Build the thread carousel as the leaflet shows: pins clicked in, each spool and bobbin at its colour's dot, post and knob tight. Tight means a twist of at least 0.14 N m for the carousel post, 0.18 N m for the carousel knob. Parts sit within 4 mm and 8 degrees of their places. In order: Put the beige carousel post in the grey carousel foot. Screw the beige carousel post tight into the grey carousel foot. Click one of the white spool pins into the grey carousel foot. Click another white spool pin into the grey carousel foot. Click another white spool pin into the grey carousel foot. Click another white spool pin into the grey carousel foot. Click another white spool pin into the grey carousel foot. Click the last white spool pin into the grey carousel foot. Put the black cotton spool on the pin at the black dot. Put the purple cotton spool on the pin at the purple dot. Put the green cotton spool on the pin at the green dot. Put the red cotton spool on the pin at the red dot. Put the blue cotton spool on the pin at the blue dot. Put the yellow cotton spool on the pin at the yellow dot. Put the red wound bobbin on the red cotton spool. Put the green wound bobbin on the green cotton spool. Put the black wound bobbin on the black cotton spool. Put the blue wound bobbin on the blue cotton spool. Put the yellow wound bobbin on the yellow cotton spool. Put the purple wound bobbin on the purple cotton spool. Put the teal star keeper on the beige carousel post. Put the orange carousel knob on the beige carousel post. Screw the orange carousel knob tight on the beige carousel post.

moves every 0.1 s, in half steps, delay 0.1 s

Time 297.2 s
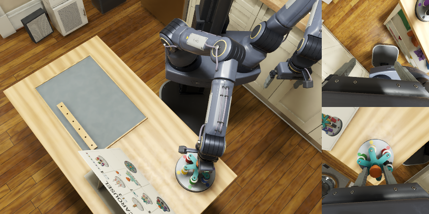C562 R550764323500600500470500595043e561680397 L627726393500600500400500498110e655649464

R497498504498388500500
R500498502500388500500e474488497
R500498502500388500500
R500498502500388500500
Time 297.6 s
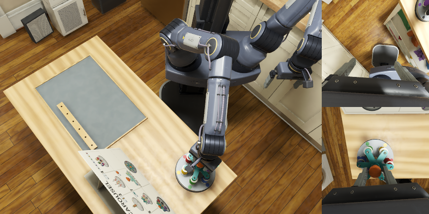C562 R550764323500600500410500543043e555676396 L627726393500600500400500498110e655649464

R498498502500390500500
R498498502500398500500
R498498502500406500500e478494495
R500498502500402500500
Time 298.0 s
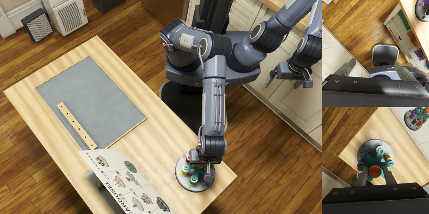C562 R550764323500600500402500478043e549674395 L627726393500600500400500498110e655649464

R500500502500394500500
R498498502498388498500
R498498502498388498500
R500498502500386500500e473498494
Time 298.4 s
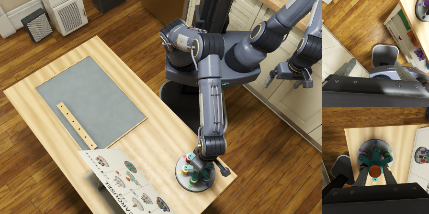C562 R550764323501600500454500411043e541672394 L627726393500600500400500498110e655649464

R500500502500388502500
R500500502500388500500
R498498502498386500500
R498496502498386500500e471502494
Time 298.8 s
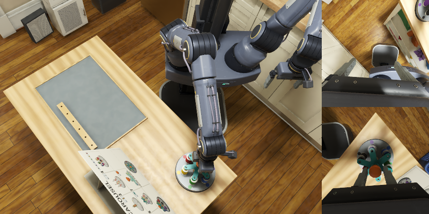C562 R550764323500600500523500403043e535672393 L627726393500600500400500498110e655649464

R500498502500386500500
R500498502500386500500
R500498502500394498500
R500498502500432498500
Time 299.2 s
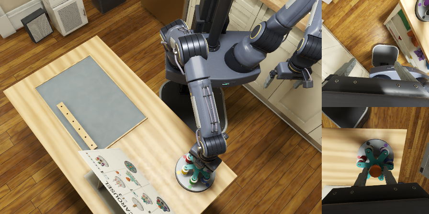C562 R550764323500600500591500458043e529673392 L627726393500600500400500498110e655649464

R500500502500476500500
hold
R500498502500500500460
R500498502498500500460
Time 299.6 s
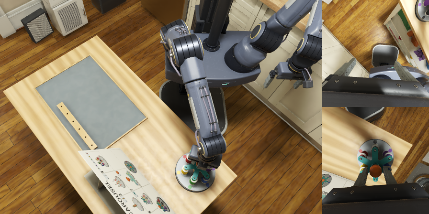C562 R550764323500600500595500469043e528673391 L627726393500600500400500498110e655649464

R500498502498500500460
R500498502500500500464
hold
hold
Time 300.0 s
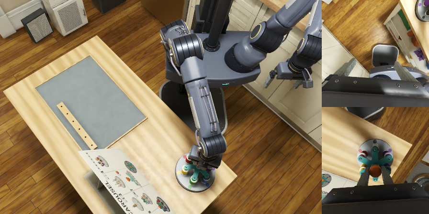C562 R550764323500600500595500469032e528673392 L627726393500600500400500498110e655649464

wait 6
R500502502
R499506504500506500500
R497506504500544500500e518500500
R498506502500586500500
R500506502502610500500
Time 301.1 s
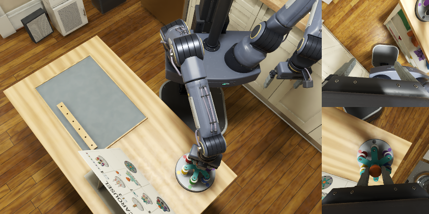C562 R550764323501600500587499450032e531673392 L627726393500600500400500498110e655649464

R500506502500614500500
R500506502500612500500
R500506502500614500500e538502505
R500506502500616500500
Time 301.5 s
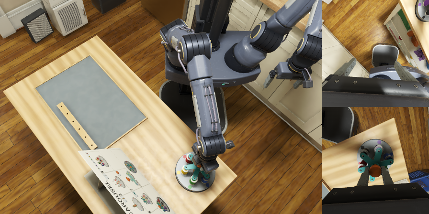C562 R550764323501600500524500403032e537672393 L627726393500600500400500498110e655649464

R500506502502614500500
R500506502502616500500
R500506502500616500500e538508503
R500506502500614500500
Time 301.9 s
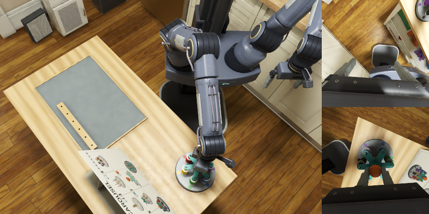C562 R550764324500600500445500417032e544673395 L627726393500600500400500498110e655649464

R498506500500614500500
R498506500500616500500
R498506500500614500500e538516501
R498506500500604500500
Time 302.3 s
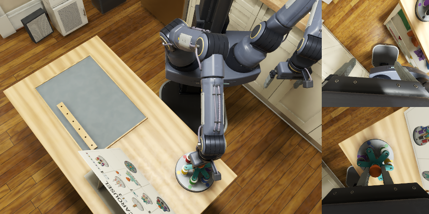C562 R550764324500600500400500493032e551675396 L627726393500600500400500498110e655649464

R498506500500594500500
R498506500500598500500
R498506500500610500500
R498506500500614500500e534522501
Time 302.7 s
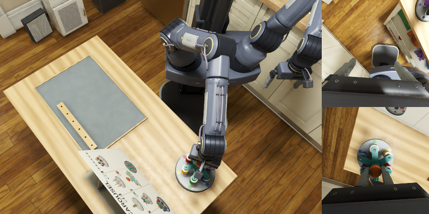C562 R550764324500600500414500552032e556677396 L627726393500600500400500498110e655649464

R496506499500614500500
R496506501500616500500
R496506501500614502500
R496506501500616502500e532526500
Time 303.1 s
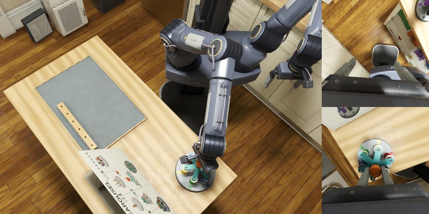C562 R551764324501600500480500598032e562681397 L627726393500600500400500498110e655649464

R496506501500614500500
R496506501502616500500
R496506501502616500500
R498504502500618500500e526526499
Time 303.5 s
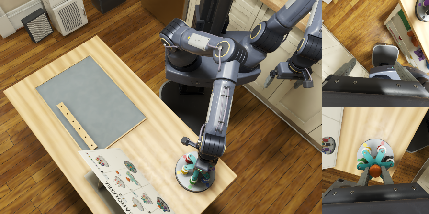C562 R550764324501600501557499582033e567685397 L627726393500600500400500498110e655649464

R498504502500610502500
R498502502500572502500
R498502502
R498502502500508500500
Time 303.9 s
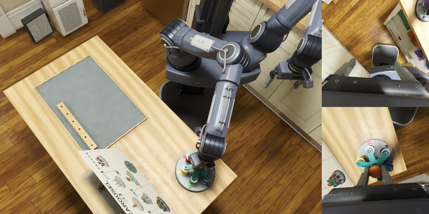C562 R550765323500600500594500535032e570688397 L627726393500600500400500498110e655649464

hold
hold
R498500502
R498498502500504500514
R498498502498504500511
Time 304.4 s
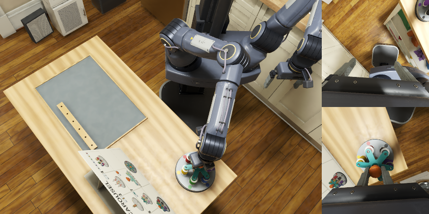C562 R550765323500600501594500534032e570688397 L627726393500600500400500498110e655649464

hold
hold
hold
hold
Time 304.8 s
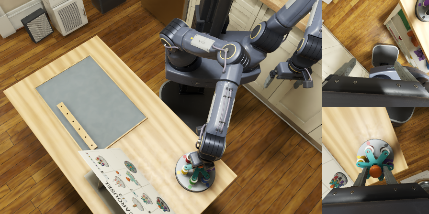C562 R550765323500600500594500533043e570688397 L627726393500600500400500498110e655649464

hold
hold
R498464502
R497428506500498500537
R495406522500488500500
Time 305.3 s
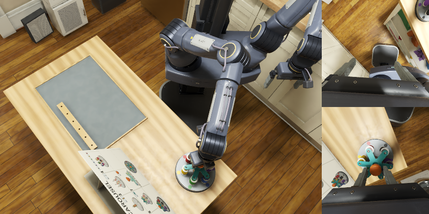C562 R550755324500600500594500534043e569685399 L627726393500600500400500498110e655649464

R490408541502478500500e497450540
R488424559502468500500e501446551
R487442565500464500500e500446557
R486454563500464500500e497450554
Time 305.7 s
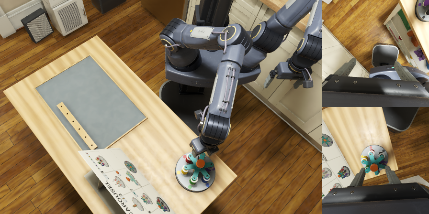C562 R548740336500600500584500555078e569673409 L627726393500600500400500498110e655649464

R487464551502470500500e494464542
R492478531502482500500
hold
hold
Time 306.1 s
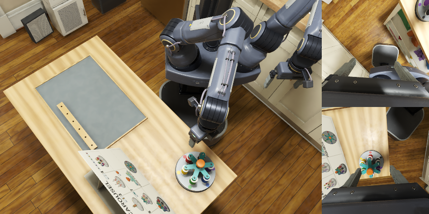C562 R547737341500600500577500564080e568668415 L627726393500600500400500498110e655649464

hold
hold
hold
hold
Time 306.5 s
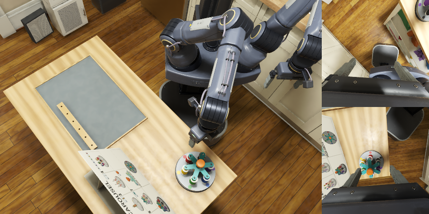C562 R547737341500600501577500563080e568668415 L627726393500600500400500498110e655649464

hold
hold
hold
hold
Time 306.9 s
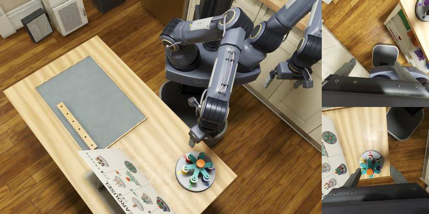C562 R547737341500600501577500563080e568668415 L627726393500600500400500498110e655649464

done
